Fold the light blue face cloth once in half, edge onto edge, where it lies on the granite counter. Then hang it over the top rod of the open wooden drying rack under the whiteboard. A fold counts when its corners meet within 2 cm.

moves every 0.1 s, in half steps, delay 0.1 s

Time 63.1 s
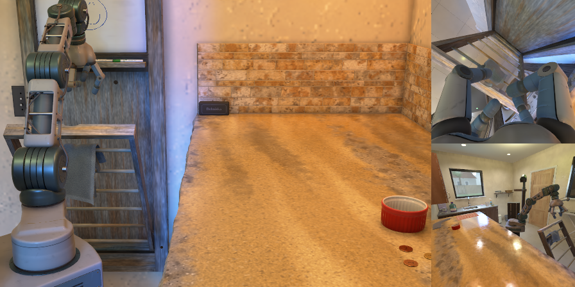C515 R390572680497596528599507487067t500457657i520500625m500543658r480500625e389546600

hold
hold
hold
hold
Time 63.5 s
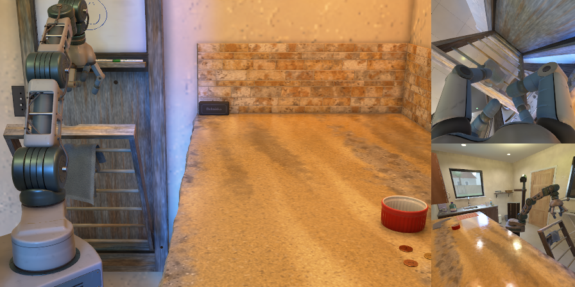C515 R390572680497596528599507487067t500457657i520500625m500543658r480500625e389546600

done
